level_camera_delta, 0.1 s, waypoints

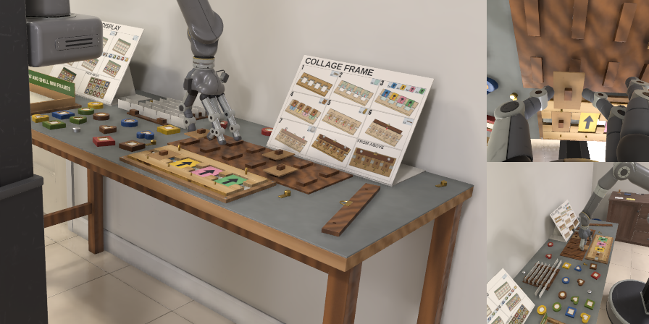R -89 471 1681, 0 100 1, 75 0 -66, 51, tips 0 -38 176, 30 109 169, 0 37 178, -30 108 169. Base. Camera 539, 2 32 95, 100 -6 0

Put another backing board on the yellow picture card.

R482501418499501501485t500503499i500500500m500495499r500500500 B500500500
